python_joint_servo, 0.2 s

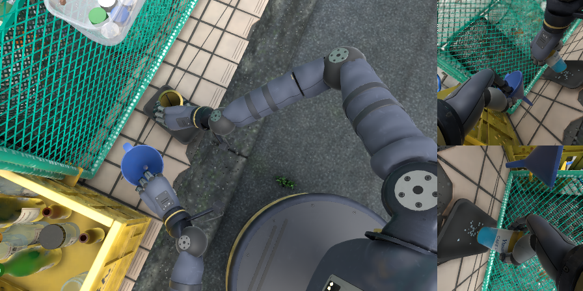R joints 46 51 -82 91 -8 -36 25, 609 -300 121, 57 -51 -65, 64 77 -4, 57, tips 14 10 124, 21 81 125, 4 83 125, -12 82 122, -27 79 109. L joints 40 18 -78 95 -23 -48 66, 550 -84 181, 53 -18 -83, -68 49 -54, 1, tips 15 -35 125, 20 -51 126, 4 -51 124, -13 -49 122, -28 -51 109. Torso joints 187. Camera 359 -84 1058, 8 -17 -98, -91 -41 0
right.servo_j([0.800, 0.893, -1.433, 1.592, -0.146, -0.633, 0.429])
right.gripper.move(0.057)
right.move_thumb(0.014, 0.010, 0.124)
right.move_index(0.021, 0.081, 0.125)
right.move_middle(0.004, 0.083, 0.125)
right.move_ring(-0.012, 0.082, 0.122)
right.move_little(-0.027, 0.079, 0.109)
left.servo_j([0.693, 0.306, -1.363, 1.653, -0.400, -0.832, 1.146])
left.gripper.move(0.001)
left.move_thumb(0.015, -0.035, 0.125)
left.move_index(0.020, -0.051, 0.126)
left.move_middle(0.004, -0.051, 0.124)
left.move_ring(-0.013, -0.049, 0.122)
left.move_little(-0.028, -0.051, 0.109)
torso.move(0.187)

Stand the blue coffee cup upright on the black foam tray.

right.servo_j([0.790, 0.885, -1.428, 1.579, -0.160, -0.628, 0.438])
right.gripper.move(0.042)
right.move_thumb(0.014, 0.022, 0.123)
right.move_index(0.021, 0.077, 0.125)
right.move_middle(0.004, 0.077, 0.124)
right.move_ring(-0.012, 0.080, 0.122)
left.gripper.move(0.000)
left.move_thumb(0.015, -0.049, 0.120)
left.move_index(0.020, -0.049, 0.125)
left.move_middle(0.004, -0.052, 0.124)
left.move_ring(-0.013, -0.047, 0.121)
